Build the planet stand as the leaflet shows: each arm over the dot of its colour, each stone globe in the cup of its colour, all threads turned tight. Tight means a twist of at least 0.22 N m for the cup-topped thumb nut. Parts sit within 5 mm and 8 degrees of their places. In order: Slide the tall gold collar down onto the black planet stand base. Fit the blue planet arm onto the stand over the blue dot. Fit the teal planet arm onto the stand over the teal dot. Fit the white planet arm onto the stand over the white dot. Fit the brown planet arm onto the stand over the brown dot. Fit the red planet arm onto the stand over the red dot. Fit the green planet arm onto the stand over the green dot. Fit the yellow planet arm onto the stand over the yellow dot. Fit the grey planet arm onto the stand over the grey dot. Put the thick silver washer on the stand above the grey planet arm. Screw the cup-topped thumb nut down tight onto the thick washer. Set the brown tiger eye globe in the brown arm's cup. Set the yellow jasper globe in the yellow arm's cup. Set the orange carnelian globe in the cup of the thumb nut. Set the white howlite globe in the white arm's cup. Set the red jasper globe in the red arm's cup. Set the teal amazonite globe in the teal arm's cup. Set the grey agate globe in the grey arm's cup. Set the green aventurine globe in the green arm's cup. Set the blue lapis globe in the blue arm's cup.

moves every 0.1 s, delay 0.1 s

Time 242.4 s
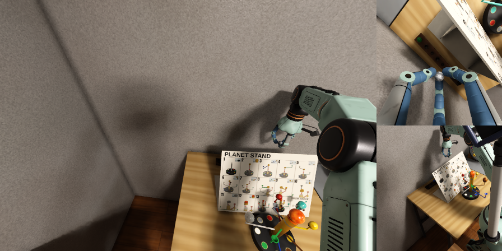C538 R613617367501600500402501482016t500484646i514508646m486508647e578545288

R473478447499510500500
R472493443499511500500
R471507442500511501500
R471515442500510501500
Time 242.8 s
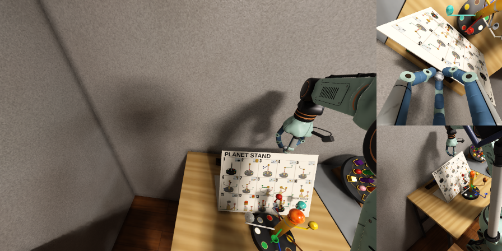C538 R602606345501600499400501498016t500484646i514508646m486508647e568525268

R472520443500509500500
R472522444500509500500
R473521447500508501500
R476518451499507501500
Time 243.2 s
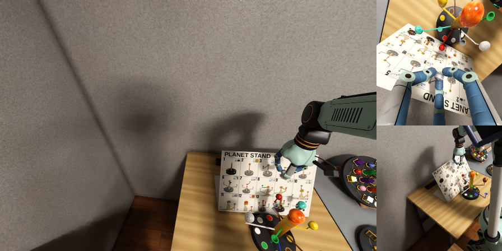C538 R589615320501600501401501512016t500484646i514508646m486508647e559516247

R482513463499505500500
R488509475
R494504488t500503499i497498499m504497498
hold
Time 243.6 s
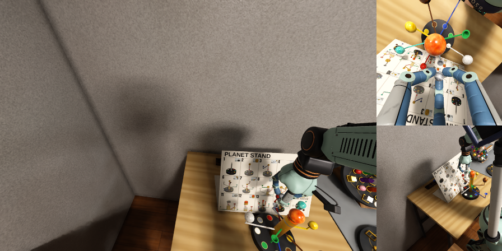C538 R581621304501600501402501520016t500484646i514508646m486508647e554513235

hold
R501500501500501501500i497498498
hold
R500500500500500500500
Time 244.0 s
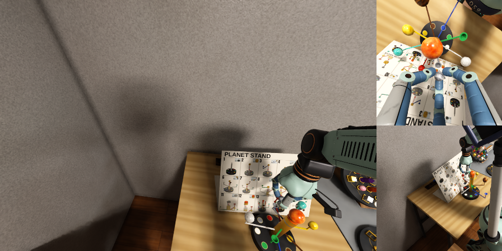C538 R580621303500600500402500520016t500484647i514508646m486508647e554513234

R499502500
R500510501
R501519502
R501523502
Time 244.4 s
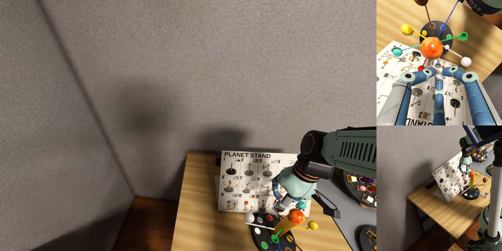C538 R580623303500600500402500520016t500484647i514508646m486508647e554513235

R501521501
R500515501
R500510500
hold
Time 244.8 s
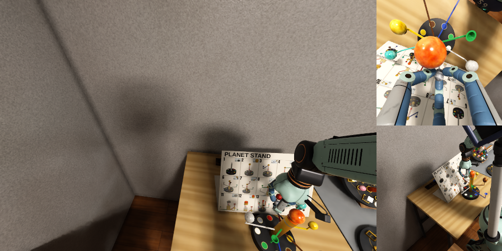C538 R581632303500600500402500520016t500484647i514508646m486508647e556514241

R500501500
hold
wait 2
Rt500502499i499499499m502499499
Rt500499500i501500500m499500500
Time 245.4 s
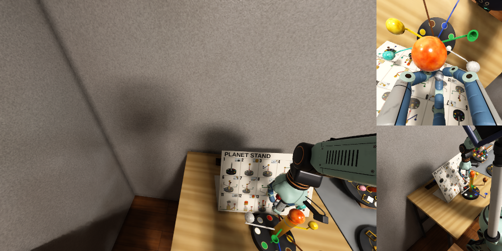C538 R581633303500600500402500520016t500484647i514508646m486508647e556514242

Rt500497500i502501500m498501500
Rt500495500i504502500m496502500
Rt500492500i507505500m492505500
Rm493504500
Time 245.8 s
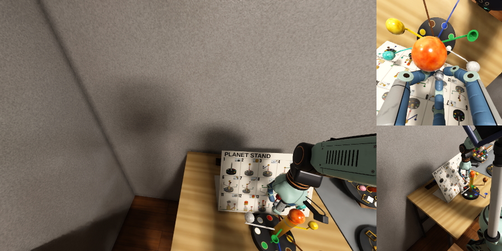C538 R581633303500600500402500520023t500480647i517509646m483509647e556514242

Rm496503500
hold
R500492500
R500480500
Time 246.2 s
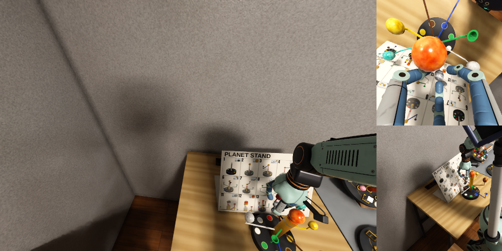C538 R581632303500600500402500520035t500475647i522513646m478513647e556514242

R503465502
R507453506499500500500
R512446512497500501500
R517445518496500502500
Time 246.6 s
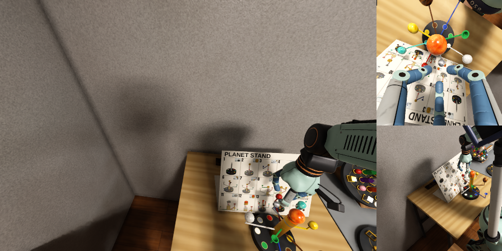C538 R583615305500600500402500520035t500475647i522513646m478513647e554513235

R523447526495500502500
R526453534494500502500
R528464543494500503500
R528477551494500503500
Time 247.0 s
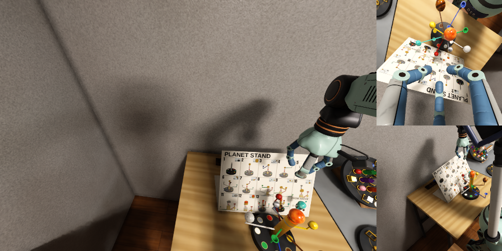C538 R592593317497600492402499520035t500475647i522513646m478513647e557514242

R525492557495500502500
R521507560496500501500
R517521559497500501500
R513533555498500501500
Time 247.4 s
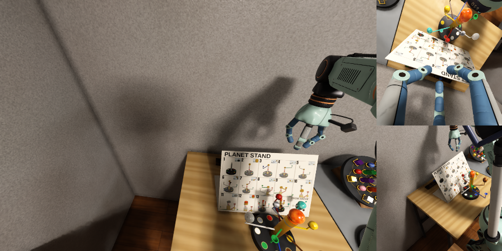C538 R602591341494599485402497520035t500475647i522513646m478513647e569526268

R510542550
R508547546501500499500
R508551541503500497500
R508555537505500496500
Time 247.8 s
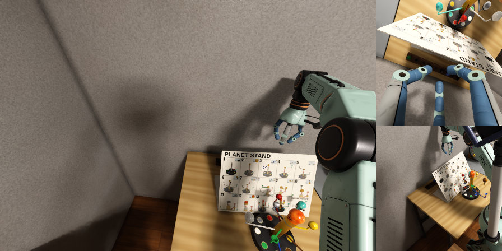C538 R607608361494598484402497520035t500475647i522513646m478513647e577546290

R510558532506500496500
R513559527507501495500
R516556521507501495500
R517551515506502495500
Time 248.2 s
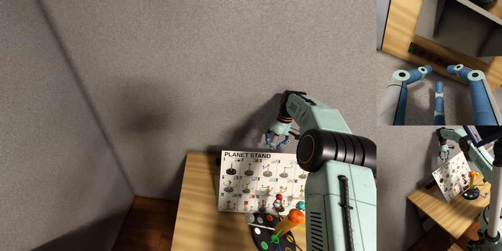C538 R612632375500600491402502521035t500475647i522513646m478513647e580561299

R519544510505502495500
R520537506505502496500
R523534502505502497500
R527533498504502497500
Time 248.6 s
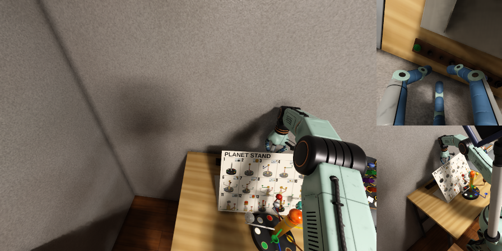C538 R621650379506600498403506524035t500475647i522513646m478513647e583568302

R533531495503503497500
R537527492503503498500
R533519491502502498500
R524511492
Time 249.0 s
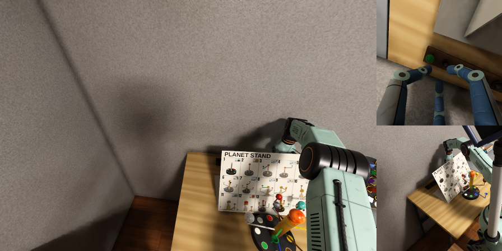C538 R635663376509600502405508529035t500475647i522513646m478513647e590574301

R513505495
R505501499501500500500
R501500500
hold
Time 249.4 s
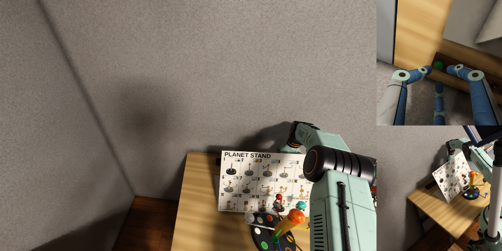C538 R640665374510599503405509529035t500475647i522513646m478513647e593577301

hold
R501506500
R502515500
R503520500
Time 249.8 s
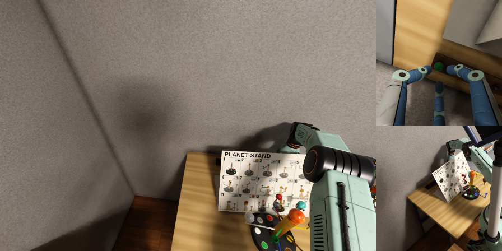C538 R641666374510599503405509529035t500475647i522513646m478513647e593577301

R502522500
R502518500
R501513500
R501506500
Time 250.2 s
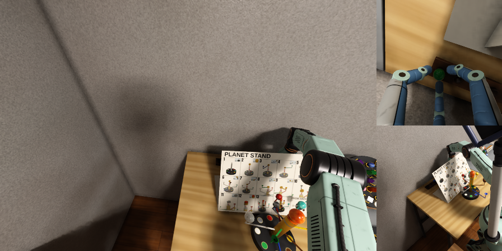C538 R642675374510599503405509529035t500475647i522513646m478513647e595582302

R500503500
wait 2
Rt500501500m501499500
Rt500505500i497498501m505497500
hold
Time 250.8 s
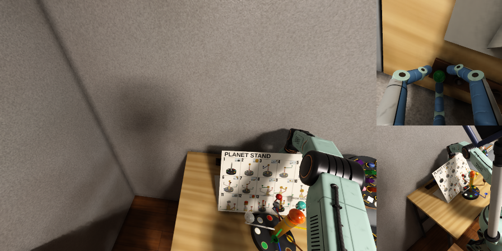C538 R642676374510599503405509529035t500475647i522513646m478513647e595584302

Rt500505500i496498500m505497500
Rt500505500i495497500m504497500
Rt500501499i498498499m502498499
Rt500505498i494496497m506496497
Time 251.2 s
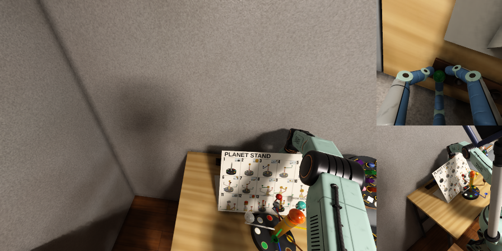C538 R642676374510599503405509529024t500480647i518511647m483510647e595583302

Rt500503498i497498498m505497497
Ri497498499m504498498
Rt500503499
hold
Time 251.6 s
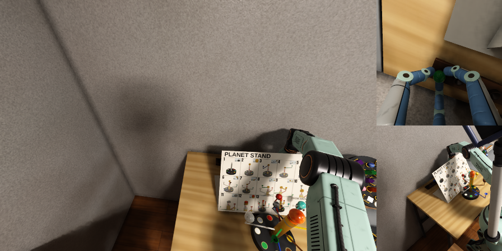C538 R642676374510599503405509529021t500481646i516509646m485509646e595584302

hold
R500495500
R500489500
R494483501
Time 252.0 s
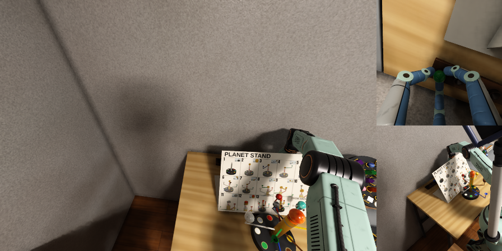C538 R642675374510599503405509529021t500482646i517509646m485509646e595583302

R485478503499500500500
R475470506498500500500
R467462507496500500500
R463460505495500500500
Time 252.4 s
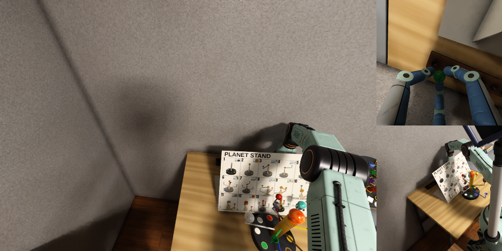C538 R636666376510599502405509529021t500482646i517509646m485509646e591576302

R465462504495500500500i496499498m502497499
R470467502496500499500m503496499
R474471501496499499500t500504499i495498498m504496498
R472470499495499499500t500503499i497498499m504497498
